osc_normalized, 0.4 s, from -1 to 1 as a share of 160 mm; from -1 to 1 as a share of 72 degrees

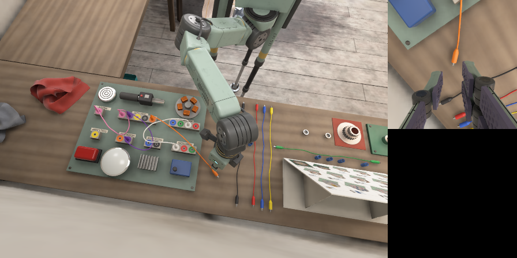R 805 -102 147, 10 1 -100, -82 57 -8, 23. Base. Camera 932 -192 772, -35 -1 -94, -12 99 4

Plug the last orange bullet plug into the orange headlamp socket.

[0.014, 0.010, -0.460, 0.013, 0.051, -0.116, 0.61, 0.000, 0.000, 0.000]
